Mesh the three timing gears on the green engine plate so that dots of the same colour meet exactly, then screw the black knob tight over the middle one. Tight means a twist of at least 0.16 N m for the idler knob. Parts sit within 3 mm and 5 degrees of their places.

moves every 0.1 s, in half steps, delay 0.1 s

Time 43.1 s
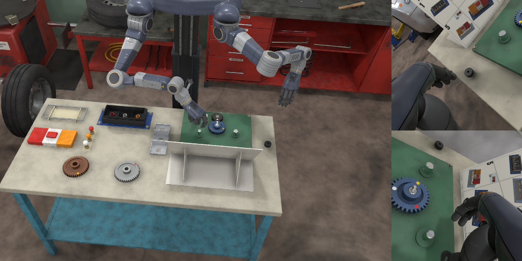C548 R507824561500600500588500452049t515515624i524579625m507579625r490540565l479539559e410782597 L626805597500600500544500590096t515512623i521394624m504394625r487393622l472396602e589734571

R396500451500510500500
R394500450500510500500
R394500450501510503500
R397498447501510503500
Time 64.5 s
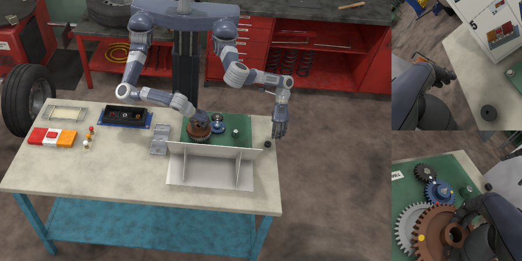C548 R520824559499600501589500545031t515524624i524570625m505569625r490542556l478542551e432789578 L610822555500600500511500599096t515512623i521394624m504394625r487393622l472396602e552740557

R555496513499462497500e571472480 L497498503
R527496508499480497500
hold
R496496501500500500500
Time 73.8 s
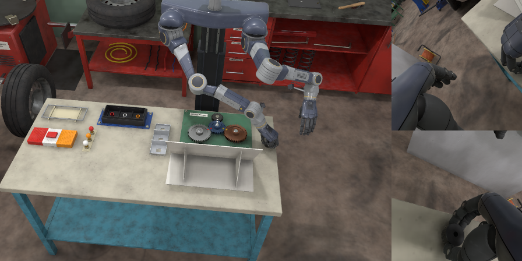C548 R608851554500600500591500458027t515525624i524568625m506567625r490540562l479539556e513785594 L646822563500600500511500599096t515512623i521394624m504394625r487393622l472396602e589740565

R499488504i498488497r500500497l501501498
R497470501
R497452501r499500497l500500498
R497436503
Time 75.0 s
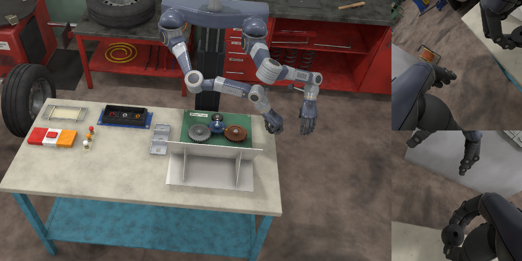C548 R608824554500600500591500458027t515525624i524568625m506567625r490542556l478541551e508776587 L646822563500600500511500599096t515512623i521394624m504394625r487393622l472396602e589740565

hold
hold
R499492504e501490498 L497492501e500494500
R497480503e501478498 L497480501e500482500
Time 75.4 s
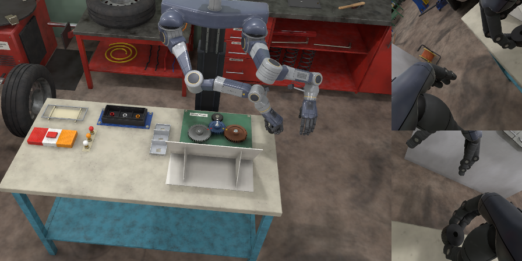C548 R608824554500600500591500458027t515525624i524568625m506567625r490543556l478541551e509776587 L646822563500600500511500599096t515512623i521394624m504394625r487393622l472396602e589740565

R497464503e502466501 L499466504e500470500
R497454503e504458501 L499456504e500462500
R499448504e504454501 L499448504e498456499
R499448504e502454501 L497448503e498456499
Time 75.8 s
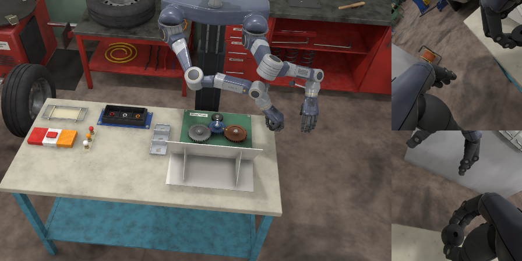C548 R608816554500600500591500458027t515525624i524568625m506567625r490543556l478541551e508767586 L646814563500600500511500599096t515512623i521394624m504394625r487393622l472396602e589731565

R499450504e502454501 L497450501e498456499
R497456501e502456501 L497454501e500458500
R497456501e502458501 L499456502e500460500
R497460503e502462501 L499462504e502464501
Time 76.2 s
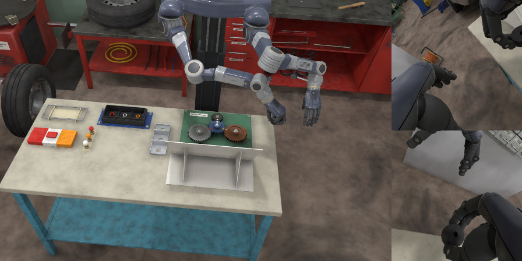C548 R608807554500600500591500458027t515525624i524568625m506567625r490543556l478541551e508759586 L646804563500600500511500599096t515512623i521394624m504394625r487393622l472396602e588723565

R499460504e502462501 L499462502e500464500
R499464504e504464501 L497462501e500466500
R497462503e503464503 L497462501e500466500
R497460503e503460503 L497460503e501464498
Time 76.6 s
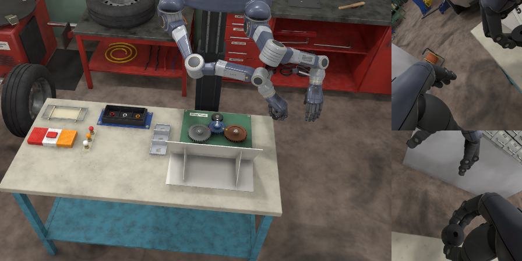C548 R608798554500600500591500458027t515525624i524568625m506567625r490543556l478541551e508749586 L646795563500600500511500599096t515512623i521394624m504394625r487393622l472396602e588713565

R497456503e504456501 L497456503e502460501
R497458503t501525492i498487496e504456501 L499458504e502458501
R497464503e503460503 L499464504e504462499
R499474502e503468503 L497474501e503472499
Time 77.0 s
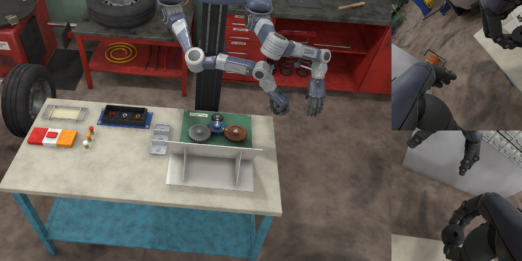C548 R608790554500600500591500458027t515525624i524568625m506567625r490543556l478541551e508742586 L646787563500600500511500599096t515512623i521394624m504394625r487393622l472396602e589706565

L497488501
R497496503
hold
hold
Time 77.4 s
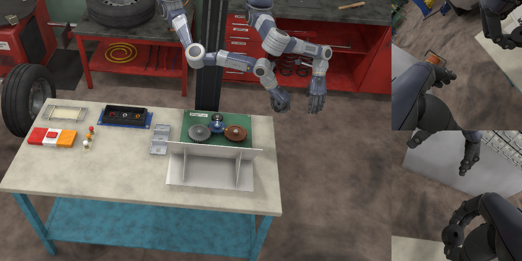C548 R608787555500600500591500458027t515525624i524568625m506567625r490543556l478541551e508738587 L646785563500600500511500599096t515512623i521394624m504394625r487393622l472396602e589702565

hold
R481506509498486499500
R459518517498470499500
R436532524500454500500
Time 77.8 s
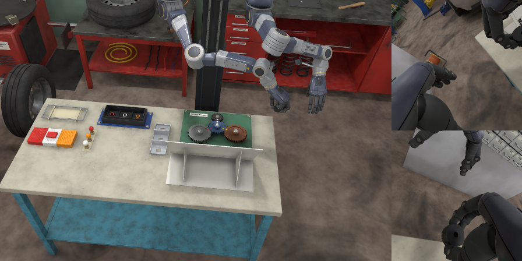C548 R606787555500600499592500462027t515525624i524568625m506567625r490543556l478541551e507739586 L646785563500600500511500599096t515512623i521394624m504394625r487393622l472396602e589702565

R422540528502442501500
R415544530500436500500
R416544535500434500500 L499498504
R416544535502434501500e458524508
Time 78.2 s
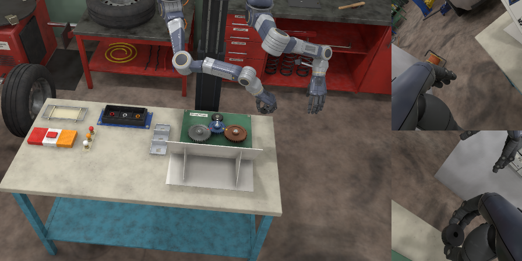C548 R591796560500600499600500501027t515525624i524568625m506567625r490543556l478541551e493749586 L646784563500600500511500599096t515512623i521394624m504394625r487393622l472396602e589702565

R416546535502434501500e467518506
R415546532499434502500e473516506
R415546532499434502500e479514506
R415546532502434501500e484510505
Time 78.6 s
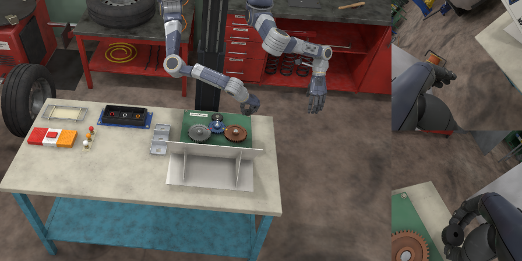C548 R573806567501600499588500548027t515525624i524568625m506567625r490543556l478541551e484754588 L646785563500600500511500599096t515512623i521394624m504394625r487393622l472396602e589702565

R414548534501434503500e486508504
R414548534501434503500
R415548532501434503500
R422554528501442503500
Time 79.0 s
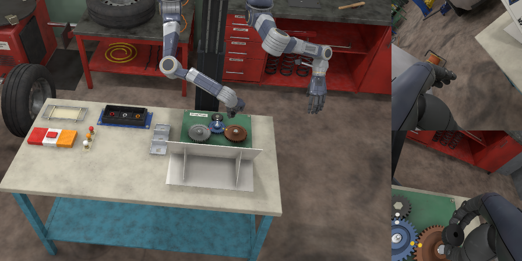C548 R553818574501600499549500587027t515525624i524568625m506567625r490543556l478541551e479758590 L646784563500600500511500599096t515512623i521394624m504394625r487393622l472396602e589702565

R435558526499452502500
R457552516499468502500
R479538508501484503500
R492520504
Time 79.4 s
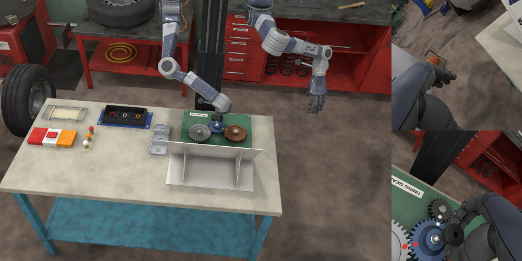C548 R542828578501600500522500598027t515525624i524568625m506567625r490543556l478541551e478760591 L646784563500600500511500599096t515512623i521394624m504394625r487393622l472396602e589702565

hold
hold
hold
R497502503
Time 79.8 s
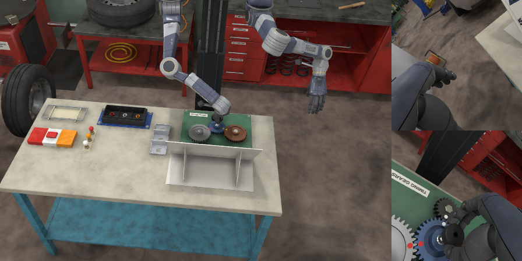C548 R541831578500600500519500598027t515525624i524568625m506567625r490543556l478541551e479760592 L646785563500600500511500599096t515512623i521394624m504394625r487393622l472396602e589702565

R497506503
R499510504
R499512504
R499514504
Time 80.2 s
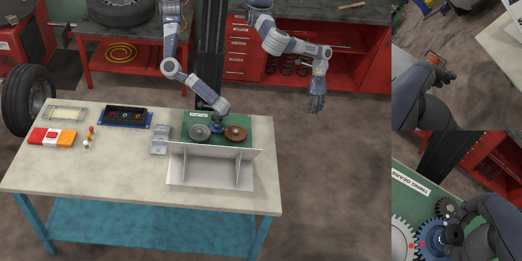C548 R541833578500600500520500598027t515525624i524568625m506567625r490543556l478541551e480761592 L646784563500600500511500599096t515512623i521394624m504394625r487393622l472396602e589702565

R499514504
R497512501
R497508501
hold
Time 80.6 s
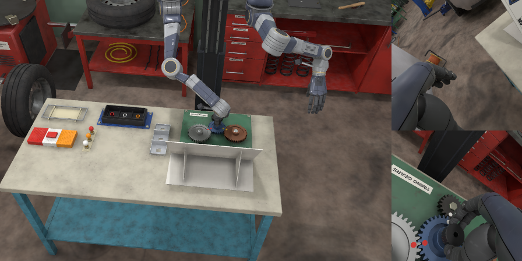C548 R541836578500600500520500598027t515525624i524568625m506567625r490543556l478541551e481761593 L646784563500600500511500599096t515512623i521394624m504394625r487393622l472396602e589702565

R499504504498500499500
hold
hold
R497502501500522500500e480504502
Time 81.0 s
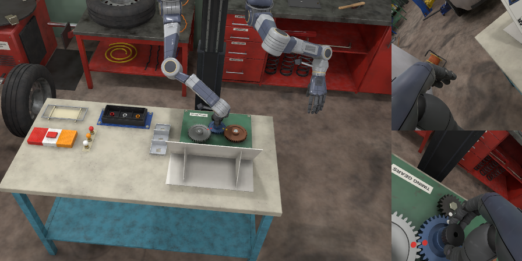C548 R541836578500600500520500598027t515525624i524568625m506567625r490543556l478541551e481762593 L646784563500600500511500599096t515512623i521394624m504394625r487393622l472396602e589702565

R497504501500548500500t503524493m500488496
R497504501500576500500
R497504503498598499500t503523493i497489497m500489496e415548559
R495506503498608499500
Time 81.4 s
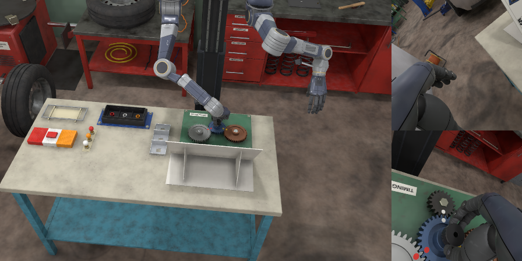C548 R541836578500600499566501575027t515525624i524568625m507567625r490543556l478541551e467768600 L646784563500600500511500599096t515512623i521394624m504394625r487393622l472396602e589702565

R495506503500608500500t503522494
R497506503500608500500
R497506503500608500500
R497506503500606500500
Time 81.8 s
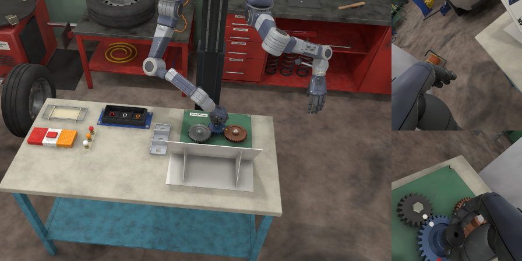C548 R541836578500600500600500505028t514525624i523568625m507567625r490543556l478541551e457781624 L646784563500600500511500599096t515512623i521394624m504394625r487393622l472396602e589702565

R496506505500604500500e547548645
R496506505500590500500e558532623
R497506503499574502500e541514578
R497506501499566502500
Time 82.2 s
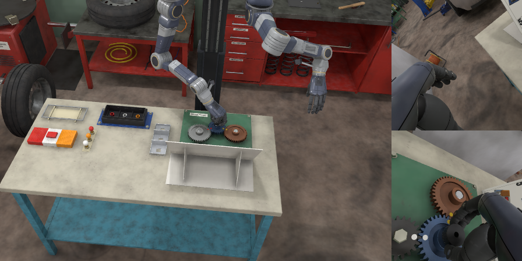C548 R541836578500600500581500442028t514525624i523568625m507568625r490543556l478541551e466788648 L646784563500600500511500599096t515512623i521394624m504394625r487393622l472396602e589702565

R497506503500568500500
R497506503500574500500
R497506503500578500500
R497504503500590500500
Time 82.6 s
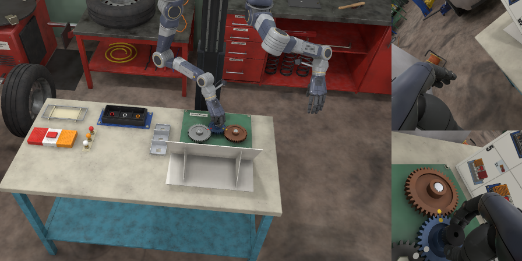C548 R541836578501600500540499408028t515525624i523568625m507567625r490543556l478541551e468788651 L646784563500600500511500599096t515512623i521394624m504394625r487393622l472396602e589702565

R497506503500602500500
R497506503499608502500
R497506503501610503500e657472541
R497506503502610501500
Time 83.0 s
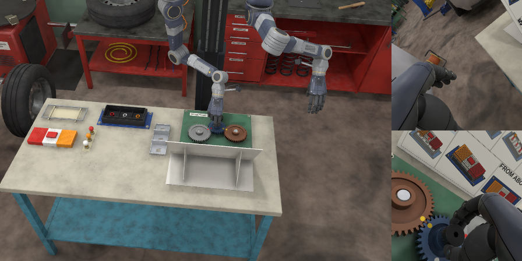C548 R541836578501600499474500403028t515525624i523568625m507567625r490543556l478541551e487787659 L646784563500600500511500599096t515512623i521394624m504394625r487393622l472396602e589702565

R497506503500608500500
R499506504499608502500e626440460
R499504504500608500500
R499504504500590500500
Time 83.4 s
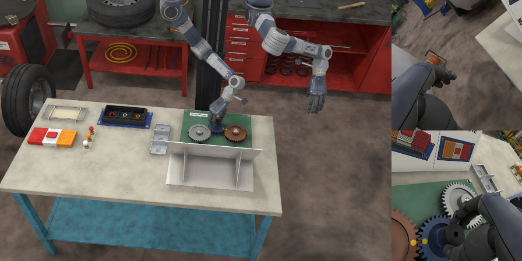C548 R541836578500600499412500452028t515525624i523568625m507567625r490543556l478541551e517777658 L646784563500600500511500599096t515512623i521394624m504394625r487393622l472396602e589702565

R499504504502568501500t502519495i499491498m499491497
R497504503502540501500t501508498i500496499m500496499
R497504503500516500500t500499500i500501500m500501500
Rt500498500i500502500m501502500
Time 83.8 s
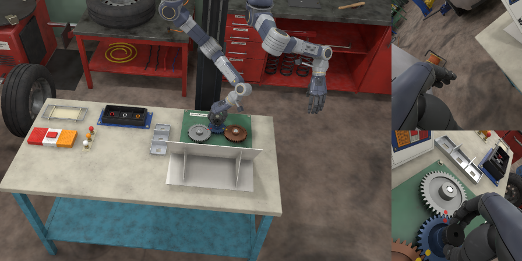C548 R541836578500600500400500492029t515524624i524569625m506568625r490543556l478541551e529768647 L646785563500600500511500599096t515512623i521394624m504394625r487393622l472396602e589702565

Rt500497500i499503500m500503500
Rt500496500i499504500m500504500
Rt500496500i500505500m500505500r500498504l500499502
Ri501503500m500504500r500499503l500498505
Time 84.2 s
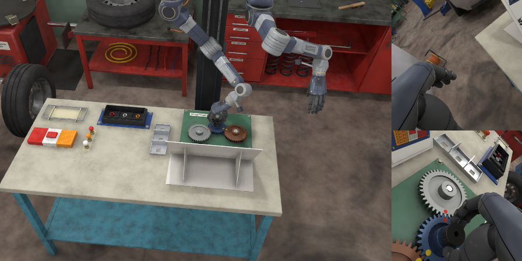C548 R541837578500600500400500493038t515520624i523574625m507572625r490543556l478541552e529767647 L646784563500600500511500599096t515512623i521394624m504394625r487393622l472396602e589702565

Ri501501500r500498507
R497498501500494500500r500500504
R497496501500480500500r500500504l501500502
R497496503500456500500r500500502
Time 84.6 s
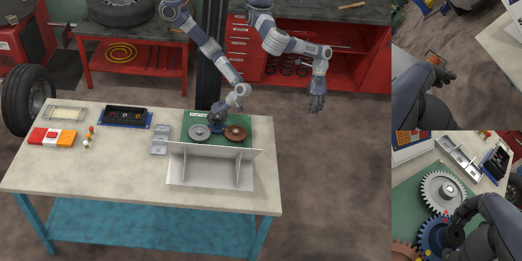C548 R541836578500600500401500486041t515519624i524575625m507575625r490541563l478539556e529768648 L646784563500600500511500599096t515512623i521394624m504394625r487393622l472396602e589702565

R497496503500424500500r500500502l500500502e440548559
R497498503498402499500l500500502
R497500503498394499500r500500502
R497500501500392500500r500499501e370556527
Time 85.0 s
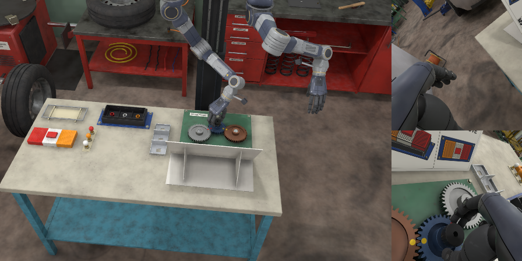C548 R541836578500600499424500435041t515518624i524575625m507575625r490541564l478539558e517777658 L646784563500600500511500599096t515512623i521394624m504394625r487393622l472396602e589702565

R498498499500392500500r500499501l501500501
R498498499500392500500
R498498499500392500500
R499500502500392500500
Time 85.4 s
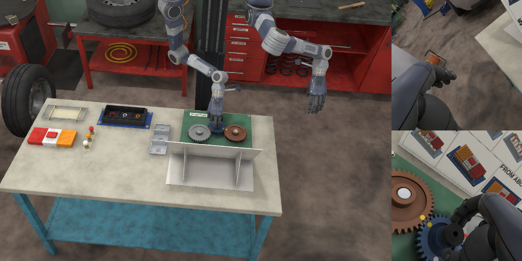C548 R541836578500600499496499400041t515518624i524575625m507575625r490540566l479539559e487787659 L646784563500600500511500599096t515512623i521394624m504394625r487393622l472396602e589702565

R497502503503396499500e397496447
R495502503504402499500e426490454
R496502501503408499500
R499500502501410498500
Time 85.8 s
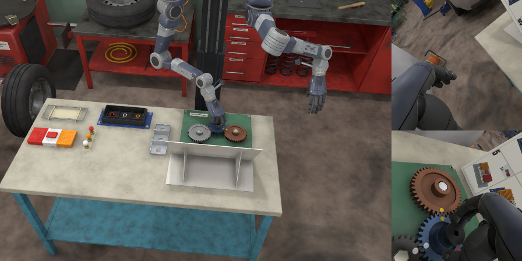C548 R541836579499600500573500432041t515518624i524575625m507575625r490540566l479539560e460786644 L646784563500600500511500599096t515512623i521394624m504394625r487393622l472396602e589702565

R497500501501408498500e432456382
R496500499503408499500
R494502498502406501500
R494502500502398501500
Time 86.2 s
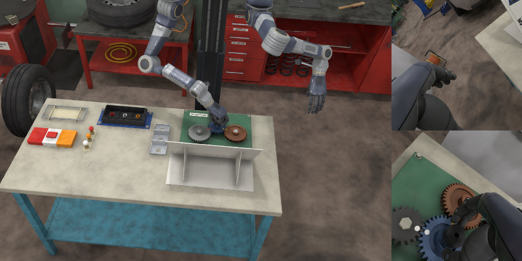C548 R541836578499600499599501486041t515518624i524575625m507575625r490540566l479539560e450778624 L646784563500600500511500599096t515512623i521394624m504394625r487393622l472396602e589702565

R496500501503394499500
R497500501503394499500
R497500503502392501500
R499500504502392501500
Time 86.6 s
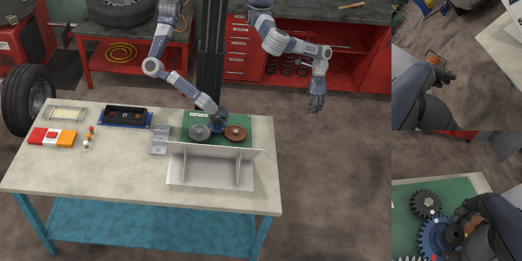C548 R541836578500600499579501562041t515518624i524575625m507575625r490540566l479539560e458767601 L646784563500600500511500599096t515512623i521394624m504394625r487393622l472396602e589702565

R499498502503402499500t500505500i500496500m500495500
R497498501500424500500
R497498503500450500500t500505500i500496500m500495500e555474479
R495500503500476500500t500504500i500496500m500495500
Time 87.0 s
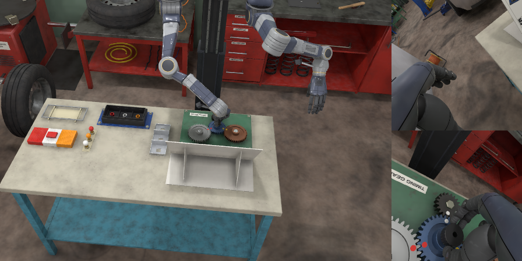C548 R541836578500600500522500598033t515522624i524571625m507570625r490540566l479539560e479758589 L646785563500600500511500599096t515512623i521394624m504394625r487393622l472396602e589702565

Rt500499500i500496500m500495500
R497500503i500496500m499500500
R497500501499512502500t500504499i500499500m500498499
R497500501499532502500t501514497i499497499m500495498r500500498l500500498
